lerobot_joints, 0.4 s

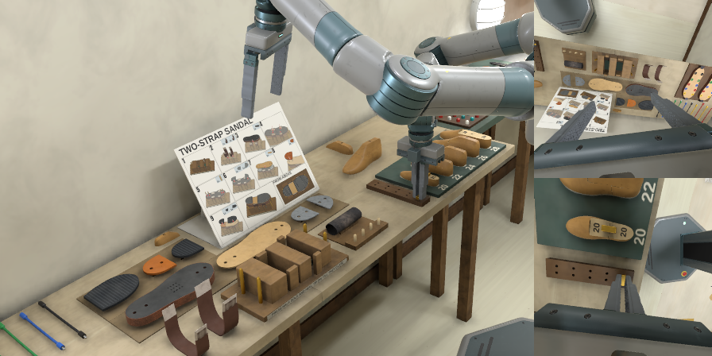R joints 71 21 -103 120 -115 83 -150, 413 -30 16, 0 0 -100, -96 29 0, 9. L joints 115 60 -84 82 -85 108 -157, 623 501 489, 20 0 -98, 0 100 0, 128. Torso joints 749. Base. Camera -22 1701 1001, 42 -78 -46, -89 -44 -8
{"right_j1.pos": 71.2, "right_j2.pos": 20.7, "right_j3.pos": -102.9, "right_j4.pos": 120.5, "right_j5.pos": -115.3, "right_j6.pos": 82.9, "right_j7.pos": -149.6, "right_grip.pos": 7, "left_j1.pos": 115.4, "left_j2.pos": 60.0, "left_j3.pos": -84.4, "left_j4.pos": 82.0, "left_j5.pos": -85.4, "left_j6.pos": 108.1, "left_j7.pos": -157.0, "left_grip.pos": 100, "t1.pos": 748.6, "forward.pos": 0.0, "left.pos": 0.0, "turn_left.pos": 0.0}

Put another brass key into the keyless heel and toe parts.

{"right_j1.pos": 74.2, "right_j2.pos": 21.1, "right_j3.pos": -100.7, "right_j4.pos": 123.3, "right_j5.pos": -111.3, "right_j6.pos": 84.8, "right_j7.pos": -148.5, "right_grip.pos": 0, "left_j1.pos": 115.4, "left_j2.pos": 60.1, "left_j3.pos": -84.4, "left_j4.pos": 82.0, "left_j5.pos": -85.4, "left_j6.pos": 108.1, "left_j7.pos": -157.0, "left_grip.pos": 100, "t1.pos": 748.7, "forward.pos": 0.0, "left.pos": 0.0, "turn_left.pos": 0.0}
